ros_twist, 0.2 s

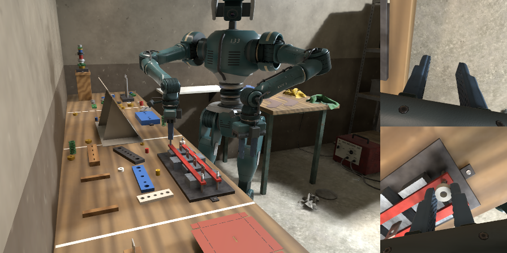R 509 -29 946, 0 0 -100, -83 -56 0, 20. L 494 305 937, 0 0 -100, -82 58 0, 36. Base. Camera 1417 662 1344, -80 -52 -30, -55 83 1

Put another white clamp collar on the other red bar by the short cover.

right_twist: {linear: {x: 0.000, y: -0.001, z: -0.018}, angular: {x: 0.00, y: 0.00, z: 0.00}}
right_gripper: {position: 0.000}
left_twist: {linear: {x: 0.000, y: 0.000, z: 0.000}, angular: {x: 0.00, y: 0.00, z: 0.00}}
left_gripper: {position: 0.036}
cmd_vel: {linear: {x: 0.000, y: 0.000}, angular: {z: 0.00}}
